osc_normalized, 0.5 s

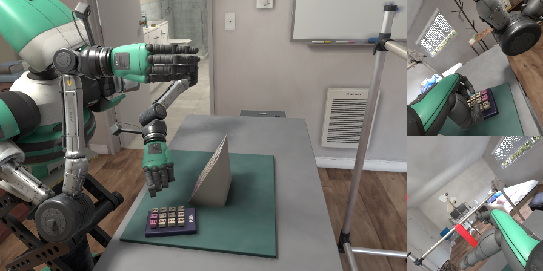R 498 8 440, 55 83 -13, 84 -53 15, 96, tips 15 -12 123, 21 106 124, 4 106 125, -13 107 122, -28 104 102. L 423 -37 85, 15 -24 -96, -54 79 -28, 12, tips 17 -28 106, 18 -66 108, 7 -43 74, -10 -41 65, -21 -39 59. Camera 837 -592 575, -39 81 -43, 91 42 -4

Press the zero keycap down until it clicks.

[0.000, 0.000, 0.000, 0.000, 0.000, 0.000, -1.00, 0.000, 0.000, 0.000, 0.000, 0.000, 0.000, 0.000, 0.000, 0.000, 0.000, 0.000, 0.000, 0.000, 0.000, 0.000, 0.000, -0.001, -0.013, -0.007, -0.005, 0.002, 0.76, 0.013, -0.006, 0.003, -0.004, -0.010, 0.007, 0.000, 0.001, 0.006, 0.000, 0.006, 0.005, 0.000, 0.000, 0.000]
